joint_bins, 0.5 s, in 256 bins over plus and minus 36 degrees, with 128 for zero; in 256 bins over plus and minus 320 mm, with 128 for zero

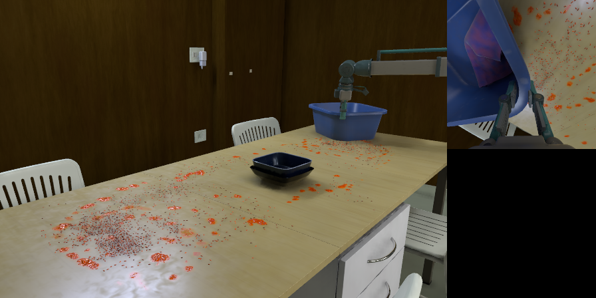R joints -14 88 234 234 -10 -84 -19, 971 192 136, 10 -15 -98, -55 82 -18, 19. Torso joints 659. Base. Camera 175 1880 437, 66 -70 -26, -73 -69 0

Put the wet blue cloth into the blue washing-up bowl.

135 127 112 112 133 140 55 0 128 128 128 128
